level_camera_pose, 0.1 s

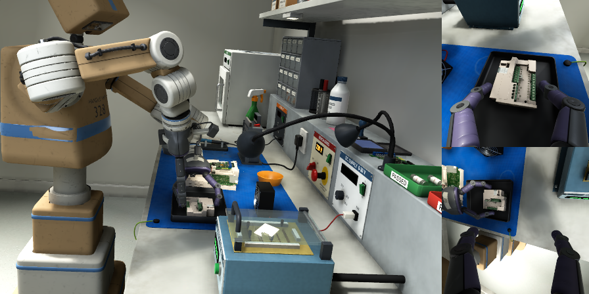R -64 319 927, 8 92 39, 14 38 -92, 126, tips 0 -74 146, 0 74 147. L -23 445 1098, 20 64 -74, -96 0 -27, 82, tips 0 50 146, 0 -49 147. Camera 469, 2 25 97, 100 -8 0
R484580482508592539514538408126t500500500i500500500 L494611524520564426404500473082t500500500i500500500

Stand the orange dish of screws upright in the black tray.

L494604525521564426404500473083i500499500
